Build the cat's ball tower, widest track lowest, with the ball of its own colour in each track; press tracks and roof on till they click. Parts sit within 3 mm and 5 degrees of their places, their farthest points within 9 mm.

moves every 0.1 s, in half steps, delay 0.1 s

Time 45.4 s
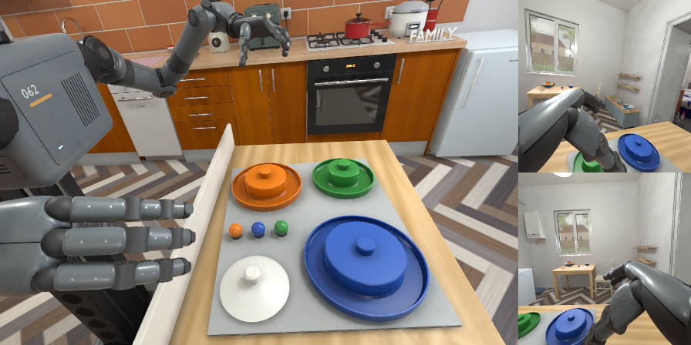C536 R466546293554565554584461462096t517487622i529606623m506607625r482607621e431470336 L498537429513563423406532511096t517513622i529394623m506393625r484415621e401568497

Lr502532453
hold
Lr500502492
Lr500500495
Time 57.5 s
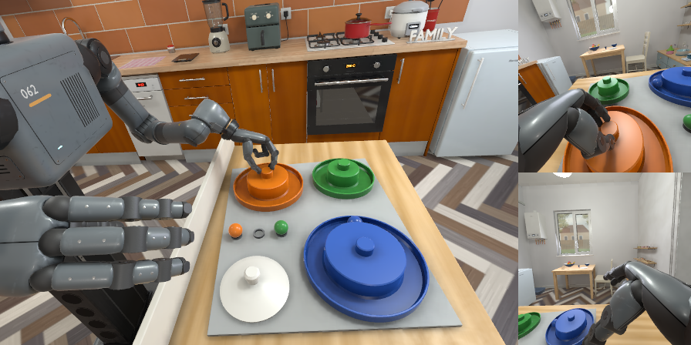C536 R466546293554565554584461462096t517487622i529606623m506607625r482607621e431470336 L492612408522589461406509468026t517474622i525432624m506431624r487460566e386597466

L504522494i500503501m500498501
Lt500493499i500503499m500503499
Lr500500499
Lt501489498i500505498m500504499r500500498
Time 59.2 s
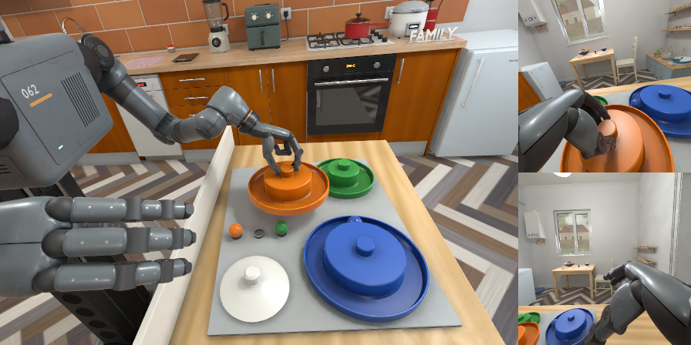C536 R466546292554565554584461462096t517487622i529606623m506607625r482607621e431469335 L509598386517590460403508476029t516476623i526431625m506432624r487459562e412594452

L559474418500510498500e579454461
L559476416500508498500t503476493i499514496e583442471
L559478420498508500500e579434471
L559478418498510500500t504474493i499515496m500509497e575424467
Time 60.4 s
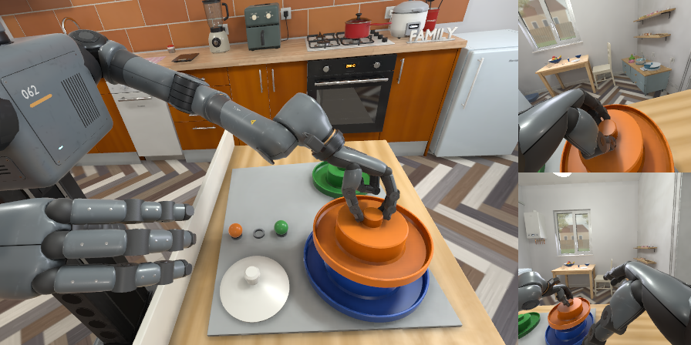C536 R466546292554565554584461462096t517487622i529606623m506607625r482607621e431470336 L544593336508590457400507495028t517476623i526431625m506433624r487459560e448555418

hold
Lt505466486i498520493m500514494r500500499
Lt505465486i498521493
L496502502t505464486m500515494
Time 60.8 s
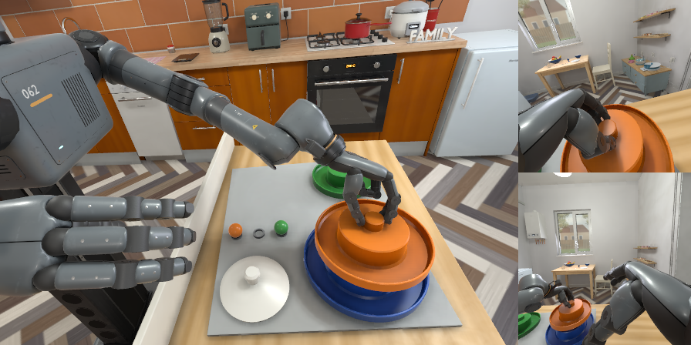C536 R466546293554565554584461462096t517487622i529606623m506607625r482607621e431470336 L544594336509590457400508495027t517476623i526431625m506433624r487459560e447555417

L494506506t505463485i498522493
L494510508
L496512508t506461483i498523492m500516493
L498514504
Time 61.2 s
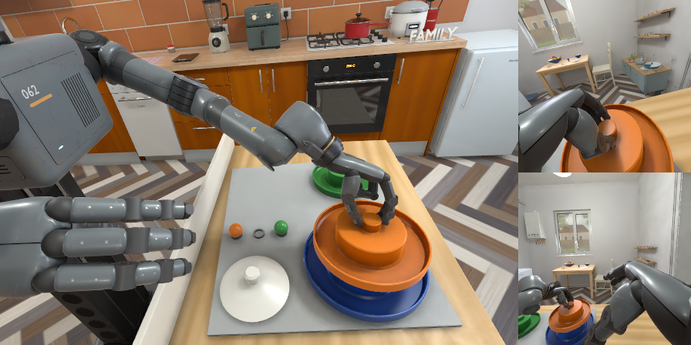C536 R466546293554565554584461462096t517487622i529606623m506607625r482607621e431470336 L543596337509590457400508495027t516475623i526431625m506433624r487459559e447557418

L498518500t506460482i498524492m500517492r500499499
L498524500
L500530502t507459481i498525491m500518492
L500532500t507458480m500519491
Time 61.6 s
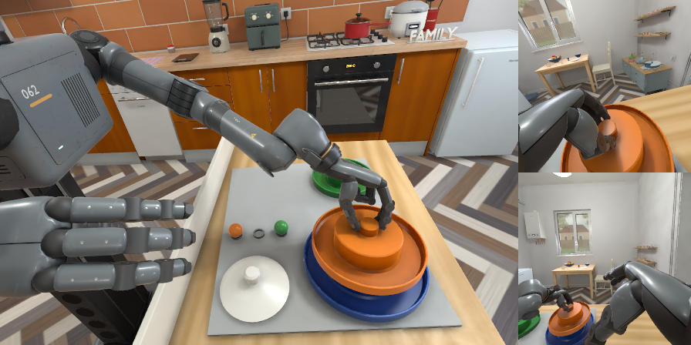C536 R466546292554565554584461462096t517487622i529606623m506607625r482607621e431470336 L543600337509590457400508495027t516475623i526430625m506433624r487458559e446558418

L500536502
L500546504t507456479i498526491
L502550504t506456478m500521491r500500499
L504552504
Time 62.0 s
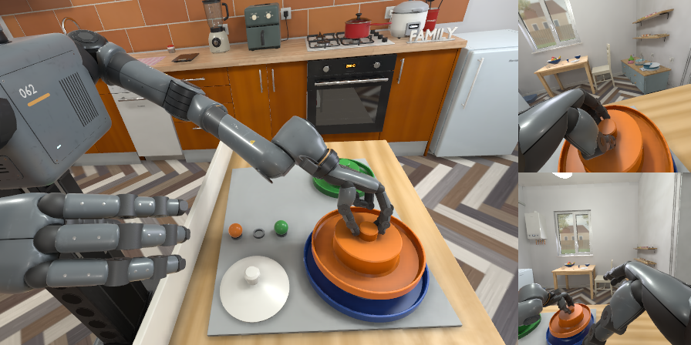C536 R465546293554565554584461463096t517487622i529606623m506607625r482607621e431469335 L543602337511589456401510496027t517474623i526430625m506432623r487458559e445559416

L504552504t506455478i498528490m500522491
hold
Lt506454476i498529489m500523490
hold
Lt506453475i498530489m500524490
Lt506453476i498529489m500523490
L502542504t502476492i499514496m500512496
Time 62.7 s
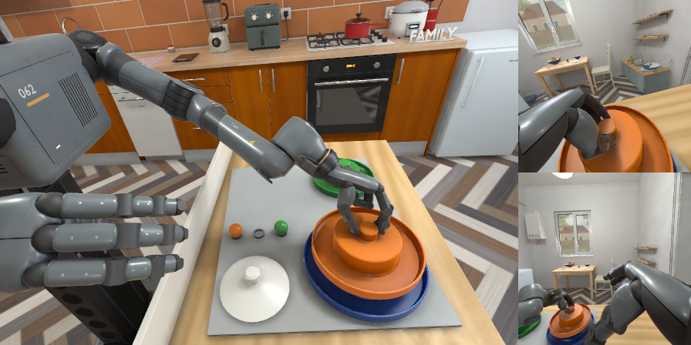C536 R465546293554565554584461463096t517487622i529606623m506607625r482607621e431470335 L543602337511589456401510496027t517474623i526429625m506431623r487458558e445559416

L502524502t500501500i500500501m500501500
L502512502i500499500m500499500
L500502500t500502500i500499500m500498500
L498496500t500501500i500498499m500497500
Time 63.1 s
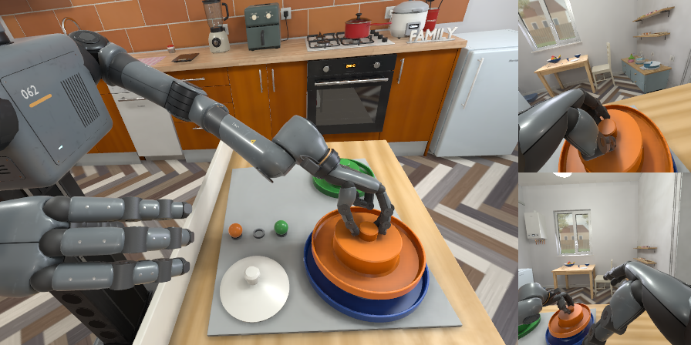C536 R466546293554565554584461462096t517487622i529606623m506607625r482607621e431470336 L543602337509590457400508496031t517476623i526428626m506431623r487458558e446559417

L498494500t500502500i500497500m500496501
L496480500t500510500i501492499m500490501r500501504
L494460502t500511500m500490501r500501505
L478456511500498500500t500508501i500496500m500494501r500501505
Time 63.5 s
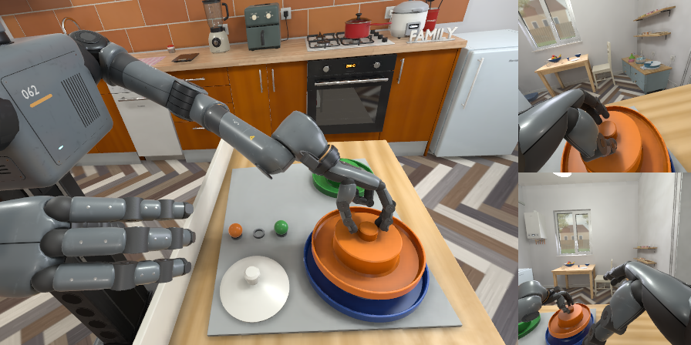C536 R466546292554565554584461462096t517487622i529606623m506607625r482607621e430470336 L542599337509590457400508495043t517482623i526422625m506423624r487459560e446559418

L455464522500496502500m500499500r500501505
L431484534500492502500m500501500r500501504e491540574
L411504543498490502500t500499500e481548585
L399522545498490502500e469556581
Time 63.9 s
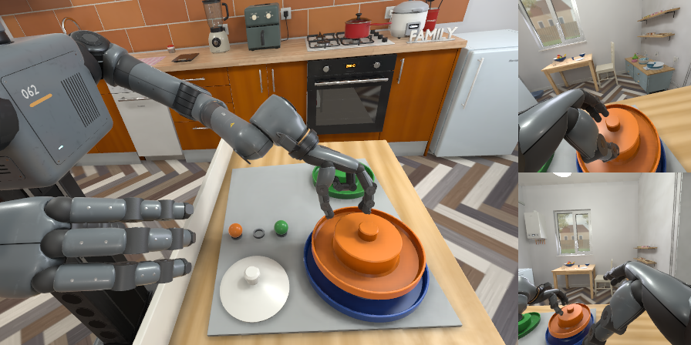C536 R466546292554565554584461462096t517487622i529606623m506607625r482607621e431469336 L531593342511590457401507490051t517487624i527420625m506420624r487460566e446564429

L399526545500490502500e458556569
L399528543500490504500e454552560
L399528543500488504500e450548556
L397528545500488504500e446546552
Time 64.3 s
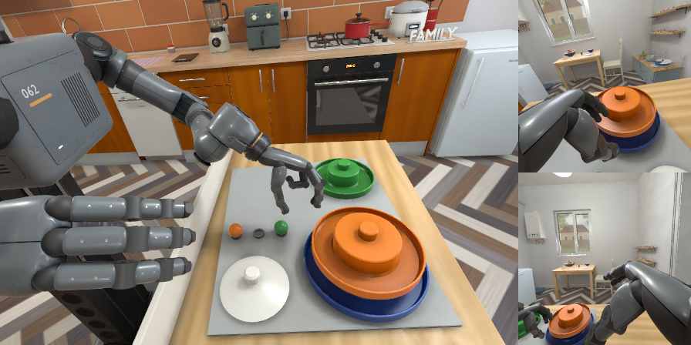C536 R466546293554565554584461463096t517487622i529606623m506607625r482607621e431469335 L509598352513589457402506482050t517486624i527420625m506420624r487460566e437576445

L399526545500490504500e444540550
L399528543498490504500e442536548
L399528543498490504500e438532546
L401530541500490504500e435528542
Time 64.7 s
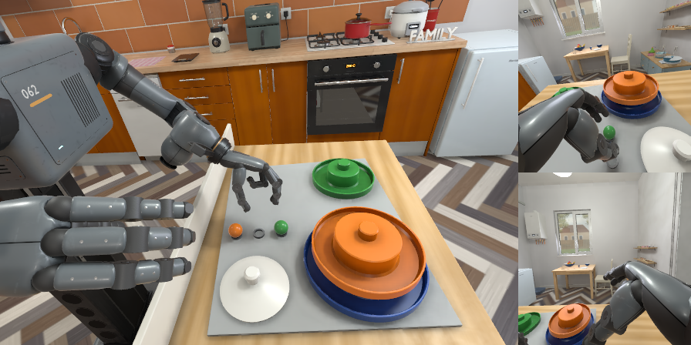C536 R466546293554565554584461462096t517487622i529606623m506607625r482607621e431470336 L487603362515589457404503474050t517486624i527420625m506420624r487460566e425585457

L409530537500490502500e439522536
L433534524500492502500
L460538509
L484530499
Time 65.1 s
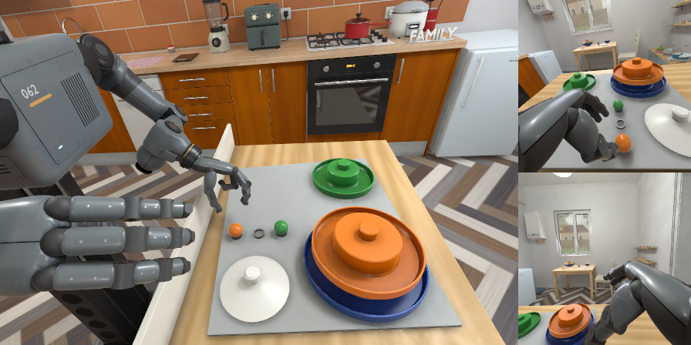C536 R466546293554565554584461462096t517487622i529606623m506607625r482607621e431470335 L470610369517589457406502467050t517486624i527420625m506420624r487460566e412590465

hold
hold
hold
L500502498i500501499
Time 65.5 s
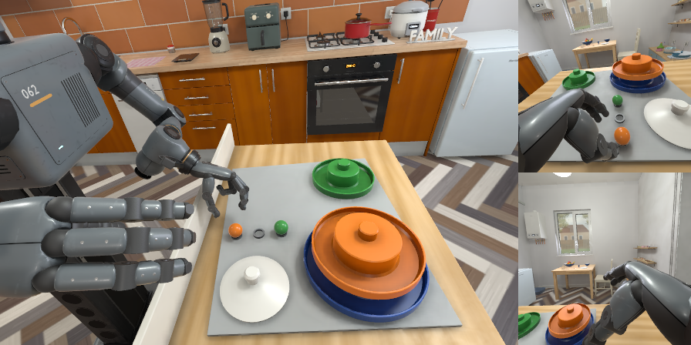C536 R466546292554565554584461462096t517487622i529606623m506607625r482607621e431469336 L469613369516589457405502467050t517486624i527420625m506420624r487460566e410591465

L504514490t500499500
L509526482t500494500i500503500m500502500r500500499
L511534478t500495500i500504500m500504500r500500501
L511536478t500496500i500505500m500504500e507504482
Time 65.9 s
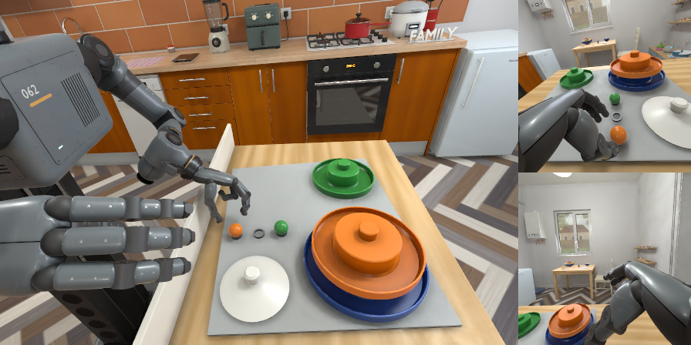C536 R466546293554565554584461462096t517487622i529606623m506607625r482607621e431470336 L470617366516589457405502467046t517484624i526422625m506421624r487460566e410592463

L509532482t500496500i500505500m500504500r500500501e507502484
L506526488500498500500i500504500m500504500e504502488
L504518492t500496500i500504500m500504500
L502510494t500501500i500504500m500504500
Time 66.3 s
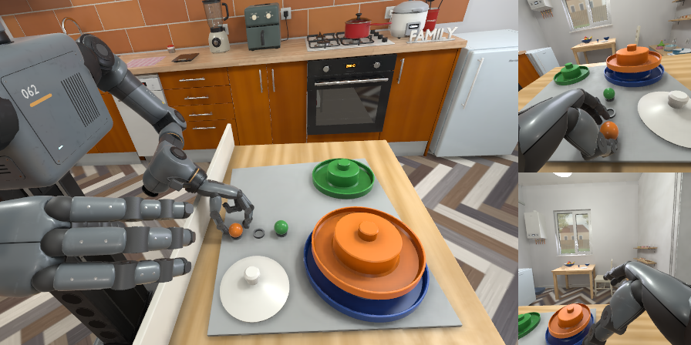C536 R466546293554565554584461462096t517487622i529606623m506607625r482607621e431469336 L472623362517589458406502467036t517480624i526428624m506426624r487460567e411593460

Li500504500m500504500
L500502500i500504500m500504500
Li500504500m500504500
Li500499500m500504500
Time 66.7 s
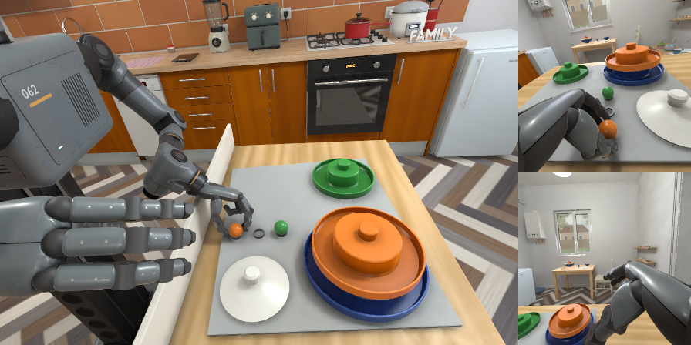C536 R466546293554565554584461462096t517487622i529606623m506607625r482607621e431469336 L472624362517589458406502467034t517482624i525432625m506431624r487460567e411593459

Lm500504500
Lm500504500
Lm500504500
Lt500494500i500502500m500501500r500500499
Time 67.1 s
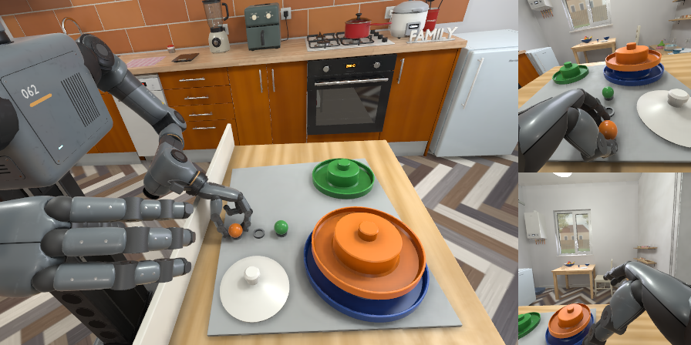C536 R466546293554565554584461462096t517487622i529606623m506607625r482607621e431470336 L472624362517589458406502467033t517482624i526430625m506435624r487460567e411593459

L500496500t500490499i500504500m500501499r500500497
L502476500
L510456500t500491498i500505499m500505498r500500497
L536446499502506496500t501490498i500506498m500507498r500500497
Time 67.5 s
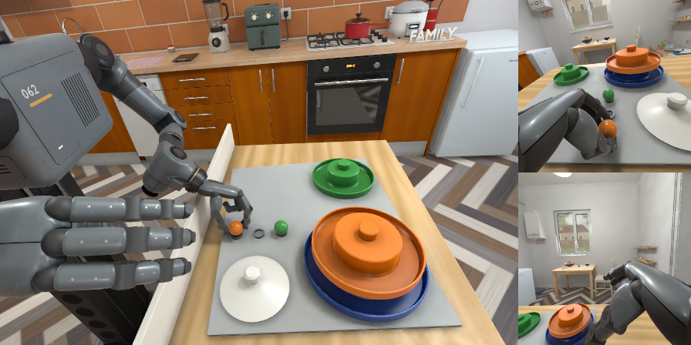C536 R466546293554565554584461462096t517487622i529606623m506607625r482607621e431470336 L473621362517589457406502467030t517479624i525431625m506434625r487460564e411593459

L566444496504510492500t501489498i499507498r500500497e548474496
L590454495504512492500t501488498r500500497e558466496
L602462497504514492500i500505499r500500497e556464494
L606466496506514490500t501487498i500506499m500506498e554462490
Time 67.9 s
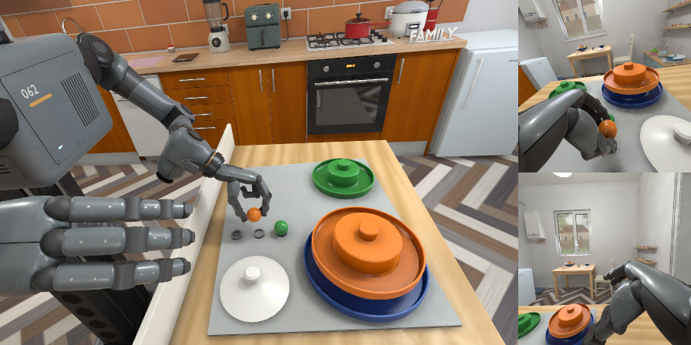C536 R466546293554565554584461462096t517487622i529606623m506607625r482607621e431469335 L488610361518589459404507474029t516479624i525432624m506435624r487460561e421588457

L604468497506514490500t502485497m500507497r500499498e552460488
L604470497504514490500t502484497i499508498m500508497r500499498e550458486
L606470496504514490500t502483497
L608472494504514490500r500499499
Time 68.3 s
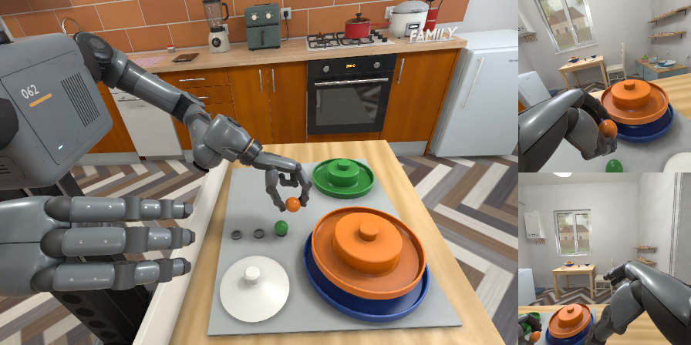C536 R466546293554565554584461462096t517487622i529606623m506607625r482607621e431469336 L512603360520590460402515485028t517479624i525432625m506435624r487459558e432579455

L606478494504514490500
L604490497504512490500e539458467
L596504497504512492500r500499499e533462463
L564520498502508494500e517480467
